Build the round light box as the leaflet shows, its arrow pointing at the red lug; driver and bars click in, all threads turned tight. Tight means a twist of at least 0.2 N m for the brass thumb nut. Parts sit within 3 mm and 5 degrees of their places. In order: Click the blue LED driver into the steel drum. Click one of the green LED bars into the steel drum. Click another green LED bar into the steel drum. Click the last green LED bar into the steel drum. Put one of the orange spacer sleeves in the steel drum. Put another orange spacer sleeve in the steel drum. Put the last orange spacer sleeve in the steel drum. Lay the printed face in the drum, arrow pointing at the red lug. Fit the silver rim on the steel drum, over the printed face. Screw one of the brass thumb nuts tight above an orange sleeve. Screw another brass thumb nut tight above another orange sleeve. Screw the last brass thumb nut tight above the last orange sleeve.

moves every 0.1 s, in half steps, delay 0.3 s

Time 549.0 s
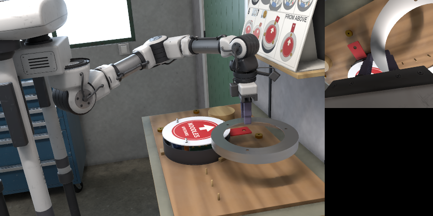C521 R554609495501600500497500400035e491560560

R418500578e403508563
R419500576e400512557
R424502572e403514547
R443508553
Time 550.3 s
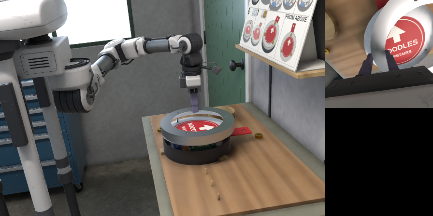C521 R519610528500600501497501400035e451563586

R495502538
R498512524e485502503
R500524509e492506502
R500528500
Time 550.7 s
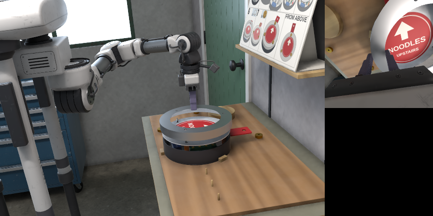C521 R519611535500600499497499400035e446566588

R499528497
R500526500
R498524499
R498514499
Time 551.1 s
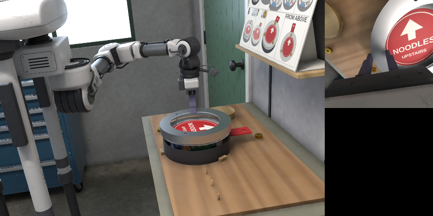C521 R519616538500600500497500400035e444567589

hold
hold
hold
R501498498
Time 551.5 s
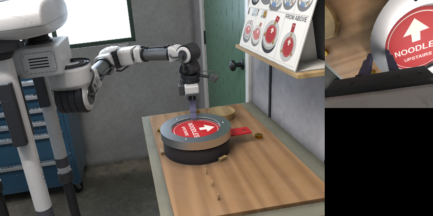C521 R518620538500600500497500400035e444570589

hold
R501506498
R501514498500500500510
hold
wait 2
